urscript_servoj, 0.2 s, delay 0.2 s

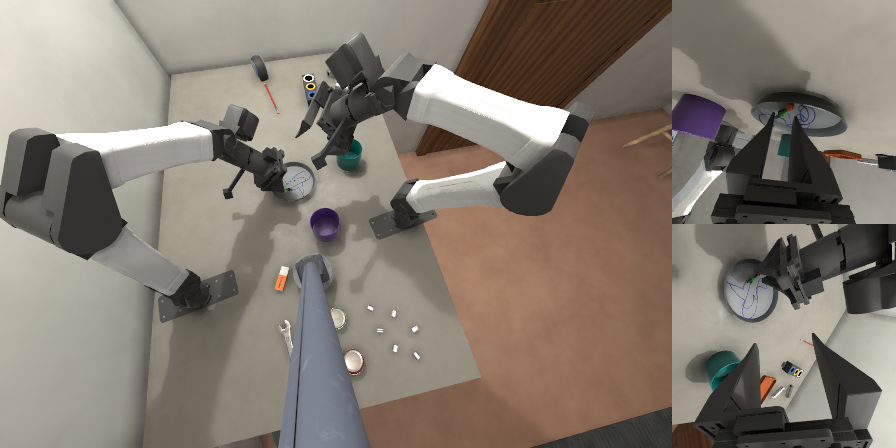R joints 33 -33 127 44 84 73, 260 -100 187, 51 45 -73, 42 61 67, 70. L joints 43 12 116 32 58 -47, 278 9 30, -15 -59 -79, 99 -14 -8, 24. Camera -108 -20 619, 34 -13 -93, -36 -93 0
servoj([0.5694, -0.5821, 2.2146, 0.7618, 1.4638, 1.2826]) # right
rq_move(18) # right
servoj([0.7515, 0.2030, 2.0266, 0.5540, 1.0037, -0.8247]) # left
rq_move(173) # left

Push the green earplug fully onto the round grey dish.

servoj([0.5688, -0.5835, 2.2128, 0.7677, 1.4602, 1.2776]) # right
servoj([0.5275, -0.0075, 1.9999, 0.9355, 0.8113, -1.0972]) # left
rq_move(119) # left
